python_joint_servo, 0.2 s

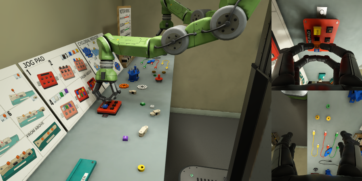R joints 47 -13 88 37 121 147 67, 376 -513 206, 0 0 -100, 99 12 0, 126, tips 18 -74 147, 18 74 147, -18 74 147, -18 -74 147. L joints -15 22 34 34 24 -115 52, 593 129 49, -1 26 -97, -100 0 1, 12, tips 19 14 131, 18 -14 131, -18 -5 130, -18 5 130. Torso joints 783. Base. Camera 300 885 445, 19 -90 -40, -98 -20 -1
right.servo_j([0.820, -0.224, 1.534, 0.648, 2.108, 2.564, 1.167])
right.gripper.move(0.126)
right.move_thumb(0.018, -0.074, 0.147)
right.move_index(0.018, 0.074, 0.147)
right.move_middle(-0.018, 0.074, 0.147)
right.move_ring(-0.018, -0.074, 0.147)
left.servo_j([-0.254, 0.391, 0.589, 0.587, 0.412, -2.003, 0.909])
left.gripper.move(0.012)
left.move_thumb(0.019, 0.014, 0.131)
left.move_index(0.018, -0.014, 0.131)
left.move_middle(-0.018, -0.005, 0.130)
left.move_ring(-0.018, 0.005, 0.130)
torso.move(0.783)
base.move(0.000, 0.000, 0.000)

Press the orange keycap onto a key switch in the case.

left.servo_j([-0.254, 0.398, 0.571, 0.583, 0.399, -1.978, 0.900])
left.gripper.move(0.000)
left.move_thumb(0.019, 0.005, 0.125)
left.move_index(0.018, 0.000, 0.124)
left.move_middle(-0.018, 0.007, 0.122)
left.move_ring(-0.018, -0.007, 0.122)
